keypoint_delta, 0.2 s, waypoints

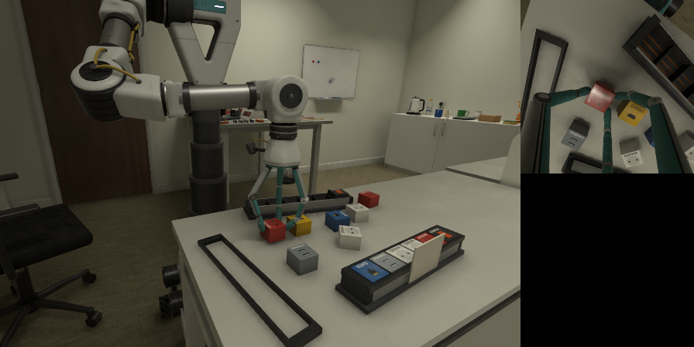R 50 300 578, 0 100 0, 88 0 47, 43, tips 0 -42 199, 17 11 200, -18 11 200. Camera 337, 1 29 96, 100 -2 0

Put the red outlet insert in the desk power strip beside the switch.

R500458499514500508488500493t500509499i499494499m501495499
